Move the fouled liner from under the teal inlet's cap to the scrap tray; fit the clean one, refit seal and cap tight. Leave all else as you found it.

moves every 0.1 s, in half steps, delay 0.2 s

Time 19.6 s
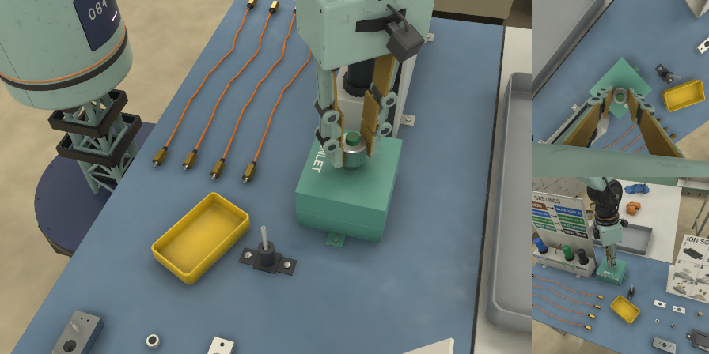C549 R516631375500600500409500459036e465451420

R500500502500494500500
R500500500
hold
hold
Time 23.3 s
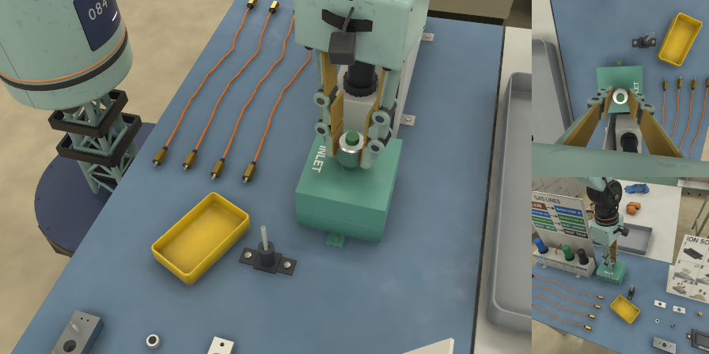C549 R516631375500600500411500547037e465450420

R500498500502422500500
R500496500500422500500
R500494500498424500500
R500496500500442500500
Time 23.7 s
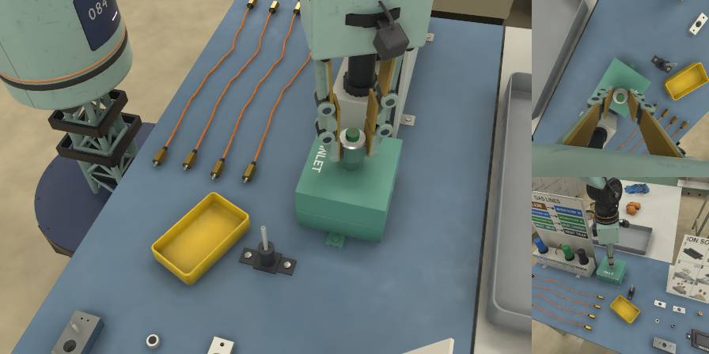C549 R516630375500600501402500479037e464450420

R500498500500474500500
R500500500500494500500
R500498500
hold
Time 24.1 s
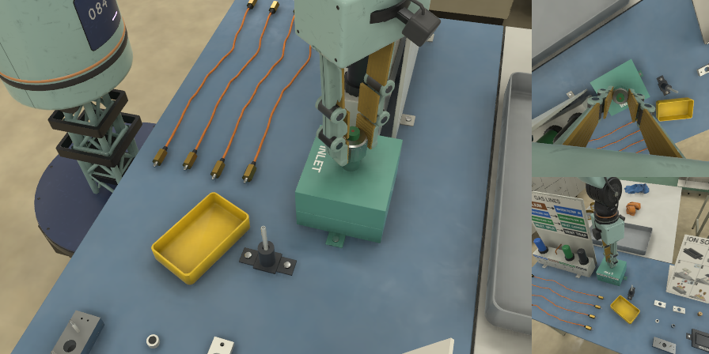C549 R516629375500600500419500442037e464449421

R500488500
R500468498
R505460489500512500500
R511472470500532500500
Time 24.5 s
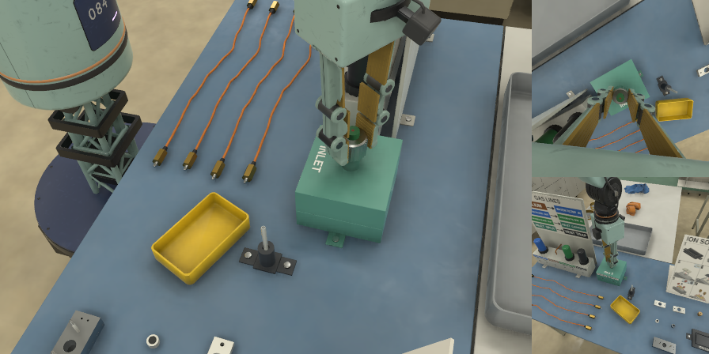C549 R516628375500600500419500441037e463449421

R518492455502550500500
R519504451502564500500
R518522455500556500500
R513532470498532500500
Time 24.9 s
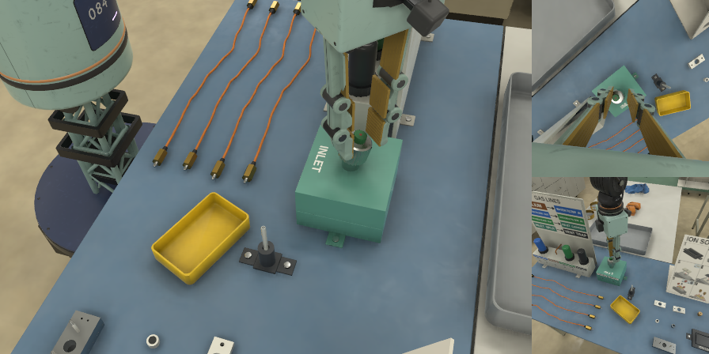C549 R518622369500600500408500461032e462448420

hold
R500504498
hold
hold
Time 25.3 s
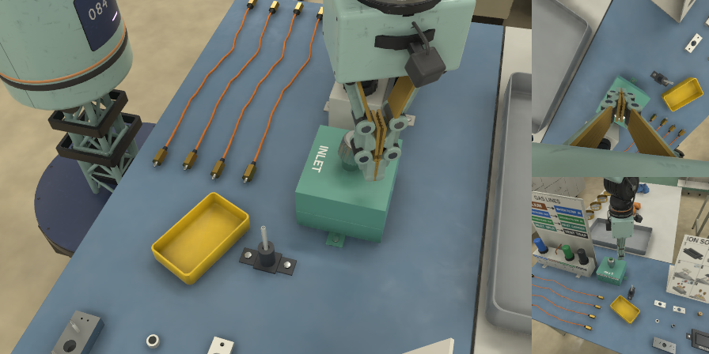C549 R521627362499600501401500488000e465454415

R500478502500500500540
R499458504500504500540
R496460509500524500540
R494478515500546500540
